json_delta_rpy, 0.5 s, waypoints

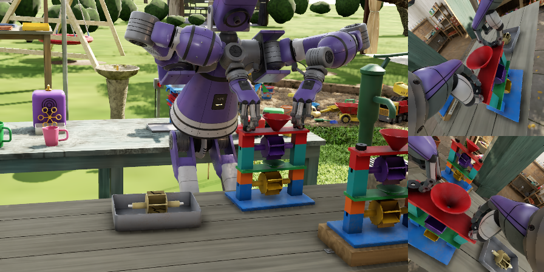R 509 -78 250, 0 0 -100, 100 7 0, 22, tips 16 27 124, 24 62 125, 6 66 126, -10 43 56. L 506 98 249, 0 0 -100, -69 72 0, 23, tips 16 -27 124, 24 -64 126, 6 -65 126, -10 -43 56. Base. Camera 2097 -772 665, -91 32 -25, 32 95 4

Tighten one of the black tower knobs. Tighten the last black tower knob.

{"right": {"position": {"x": -0.2, "y": -0.2, "z": -0.2}, "rotation": {"roll": 0.0, "pitch": 0.0, "yaw": -0.1}, "grip": 0.45, "thumb": {"thumb_x": -1.0, "thumb_y": -9.7, "thumb_z": 0.0}, "index": {"index_x": 0.0, "index_y": 13.2, "index_z": 0.9}, "middle": {"middle_x": 0.0, "middle_y": 10.0, "middle_z": -0.1}, "ring": {"ring_x": 0.0, "ring_y": -2.1, "ring_z": 7.3}}, "left": {"position": {"x": 0.0, "y": 0.0, "z": -0.1}, "grip": 0.45, "thumb": {"thumb_x": 0.0, "thumb_y": 10.0, "thumb_z": 0.0}, "index": {"index_x": -1.0, "index_y": -11.9, "index_z": -0.1}, "middle": {"middle_x": 0.0, "middle_y": -11.1, "middle_z": -0.1}, "ring": {"ring_x": 0.0, "ring_y": 2.6, "ring_z": 7.4}}, "base": {"forward": 0.0, "left": -0.1, "turn_left": 0.0}}
